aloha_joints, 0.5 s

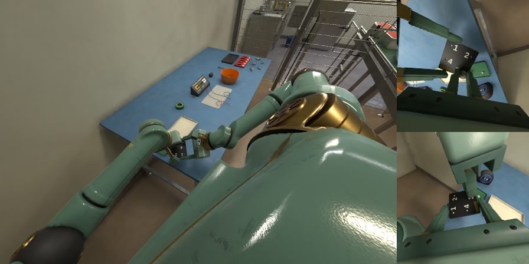R joints 29 81 -79 133 -17 -33 -117, 345 -247 105, 69 42 -59, 71 -58 41, 70. L joints 56 -15 -78 74 64 -90 79, 388 -225 116, 23 -36 -90, 53 83 -20, 17. Torso joints 424. Camera 90 -58 605, 41 -48 -78, -75 -66 0
[0.975, -0.265, -1.359, 1.296, 1.124, -1.572, 1.376, 0.16, 0.501, 1.412, -1.386, 2.328, -0.295, -0.580, -2.035, 0.63, 0.424]

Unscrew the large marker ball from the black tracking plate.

[0.891, -0.285, -1.262, 1.296, 1.064, -1.642, 1.972, 0.26, 0.499, 1.411, -1.384, 2.328, -0.300, -0.582, -2.028, 0.54, 0.424]
